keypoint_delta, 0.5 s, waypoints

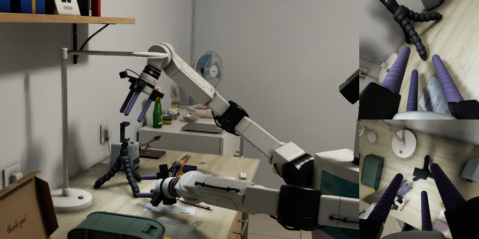R -171 335 1727, -44 88 -20, -70 -19 69, 70. L -102 572 1605, -67 27 69, 72 48 51, 57. Camera 1372, 1 20 98, 100 -3 0

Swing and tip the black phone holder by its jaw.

R481539491499499501500498501 L468520533494494495510505508
